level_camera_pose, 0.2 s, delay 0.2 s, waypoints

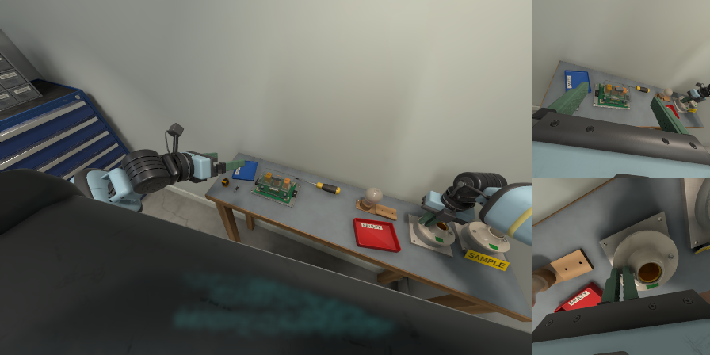R 563 577 294, 0 100 0, 83 0 -55, 8. L -118 360 385, 61 45 66, 79 -27 -55, 110. Base. Camera 640, 0 75 66, 100 0 0
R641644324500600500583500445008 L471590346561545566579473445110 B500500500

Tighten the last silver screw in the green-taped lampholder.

R640642324500600499600500507013 L470590346
